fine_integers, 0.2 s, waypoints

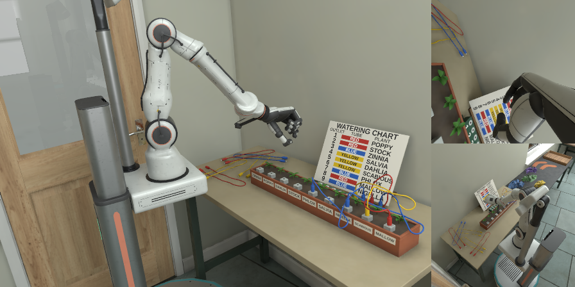R 605 -90 1034, 44 -38 -82, 83 52 20, 16, tips 24 41 154, 24 93 157, 9 62 105, -14 57 94, -30 55 84. Base. Camera -261 -1296 1558, 36 87 -33, 90 -41 -10
60453,-8972,103443,12893,21791,-1426,1573,2434,4053,15446,2416,9315,15678,873,6196,10518,-1394,5707,9398,-3004,5537,8438,0,0,0

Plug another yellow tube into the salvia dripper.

58459,-5105,103657,11746,23173,-840,1560,2435,4044,15448,2390,9286,15633,890,6159,10480,-1401,5702,9335,-2968,5529,8441,4,4,3
